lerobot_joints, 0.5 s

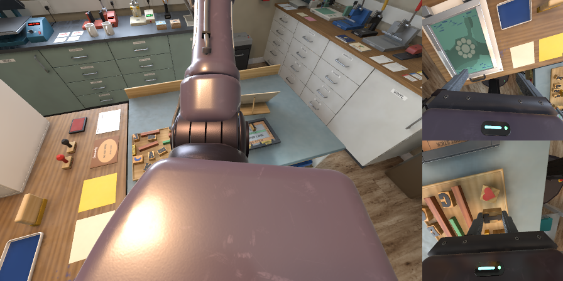R joints -6 122 -76 122 -6 0 82, 125 -504 930, 0 0 -100, -27 96 0, 41. L joints 121 18 -115 90 -75 29 160, 508 71 1171, 0 0 -100, 0 -100 0, 110. Torso joints 858. Base. Head -85 53. Camera 62 -75 1561, 5 -59 -80, -100 -9 0
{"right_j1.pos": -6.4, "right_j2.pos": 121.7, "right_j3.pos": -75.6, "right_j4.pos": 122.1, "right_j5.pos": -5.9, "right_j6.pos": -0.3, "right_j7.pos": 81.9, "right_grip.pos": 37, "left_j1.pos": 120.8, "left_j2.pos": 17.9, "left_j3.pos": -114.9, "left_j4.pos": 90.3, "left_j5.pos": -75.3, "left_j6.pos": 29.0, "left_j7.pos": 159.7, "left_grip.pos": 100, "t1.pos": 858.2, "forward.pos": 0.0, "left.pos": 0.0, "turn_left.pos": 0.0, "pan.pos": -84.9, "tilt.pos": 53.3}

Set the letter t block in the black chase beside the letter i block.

{"right_j1.pos": -7.2, "right_j2.pos": 119.2, "right_j3.pos": -97.0, "right_j4.pos": 108.7, "right_j5.pos": 13.7, "right_j6.pos": 11.1, "right_j7.pos": 71.6, "right_grip.pos": 32, "left_j1.pos": 120.8, "left_j2.pos": 17.9, "left_j3.pos": -114.9, "left_j4.pos": 90.2, "left_j5.pos": -75.3, "left_j6.pos": 29.0, "left_j7.pos": 159.6, "left_grip.pos": 100, "t1.pos": 858.2, "forward.pos": -0.1, "left.pos": 0.1, "turn_left.pos": 0.0, "pan.pos": -84.8, "tilt.pos": 53.3}
